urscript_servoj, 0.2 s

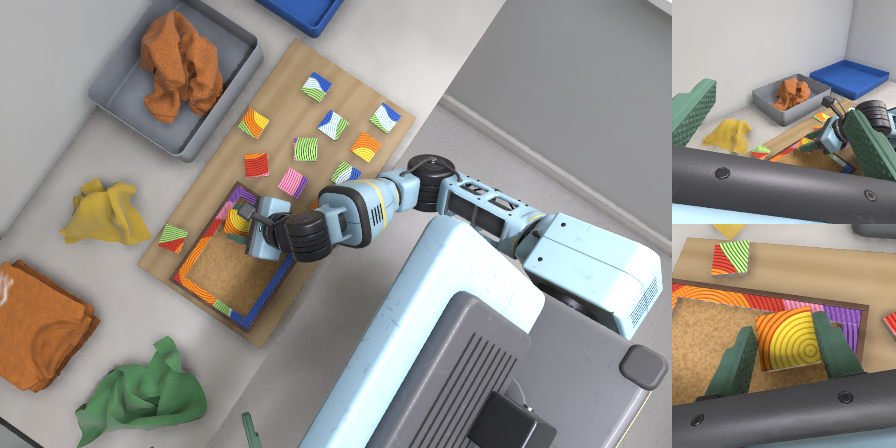R joints 81 8 -48 104 -161 87 33, 609 13 79, 68 29 -67, 40 -92 1, 49. L joints 30 85 45 144 -94 38 18, 419 242 400, 79 -61 -7, -61 -75 -25, 110. Torso joints 313. Base. Camera 417 -47 993, 3 -6 -100, -82 -58 1
servoj([1.4196, 0.1432, -0.8370, 1.8153, -2.8179, 1.5175, 0.5817]) # right
rq_move(142) # right
servoj([0.5206, 1.4843, 0.7902, 2.5059, -1.6404, 0.6650, 0.3078]) # left
rq_move(0) # left
set_torso([0.313])
set_base([0.000, 0.000, 0.0000])

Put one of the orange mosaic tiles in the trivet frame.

servoj([1.5716, 0.0468, -1.0481, 1.6589, -2.8702, 1.5384, 0.8777]) # right
rq_move(156) # right
servoj([0.5207, 1.4825, 0.7905, 2.5056, -1.6379, 0.6650, 0.3046]) # left
set_base([0.000, 0.000, -0.0001])
